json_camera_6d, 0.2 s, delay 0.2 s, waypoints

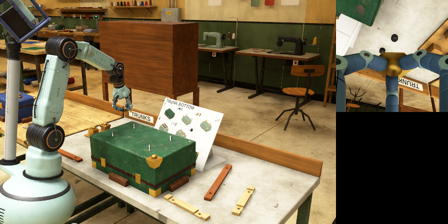R -231 -13 1838, 17 83 53, -71 -26 65, 18, tips 0 -16 131, 16 9 132, -14 8 132. Base. Camera 774, -1 -95 -31
{"arm": {"position": [-0.231, -0.013, 1.838], "rotation": [-0.678, 0.489, -0.549, -0.715, -0.264, 0.648], "gripper": 0.018, "thumb": [0.000, -0.016, 0.131], "index": [0.016, 0.009, 0.132], "middle": [-0.014, 0.008, 0.132]}, "base": [0.000, 0.000, 0.000]}

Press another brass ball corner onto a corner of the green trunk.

{"arm": {"position": [-0.210, -0.004, 1.801], "rotation": [-0.545, 0.347, -0.763, -0.836, -0.154, 0.527], "gripper": 0.003, "thumb": [0.000, -0.003, 0.122], "index": [-0.004, -0.002, 0.116], "middle": [0.004, -0.002, 0.116]}, "base": [0.000, 0.000, 0.000]}
